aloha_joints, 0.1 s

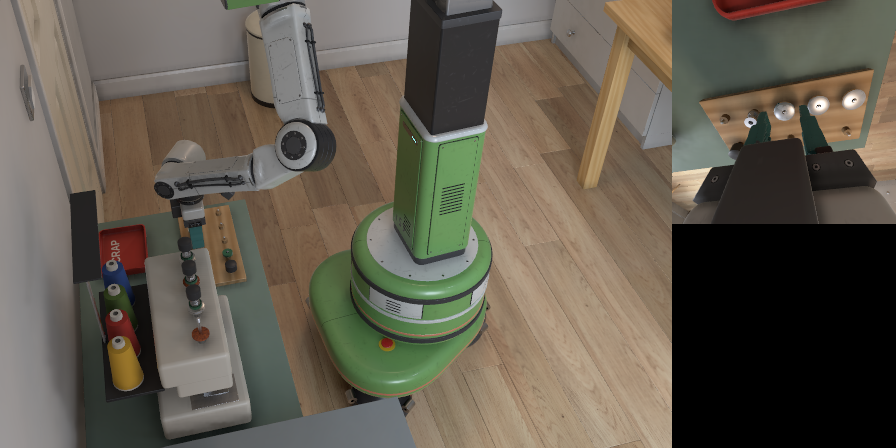R joints -93 50 133 103 -38 -69 -32, 555 58 770, 0 0 -100, -8 -100 0, 43. Torso joints 595. Base. Camera 709 1486 2128, -24 -69 -69, -94 33 0
[-1.620, 0.880, 2.315, 1.806, -0.655, -1.205, -0.565, 0.46, 0.595, 0.000, 0.000, 0.000]

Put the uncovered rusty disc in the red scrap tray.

[-1.633, 0.946, 2.276, 1.925, -0.703, -1.277, -0.583, 0.46, 0.595, 0.000, 0.000, 0.000]
